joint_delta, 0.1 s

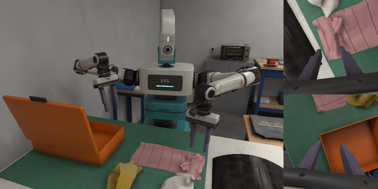R joints 135 70 -106 120 -62 90 -3, 372 -256 193, 15 22 -96, 82 -57 0, 53. L joints 113 36 -109 90 -71 84 26, 504 187 93, 2 -2 -100, -41 -91 1, 50. Torso joints 404. Base. Camera 1317 96 629, -92 -19 -34, -19 98 -1

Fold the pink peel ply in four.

R486482504508500478498498 L495516512516495498428497 B500500500
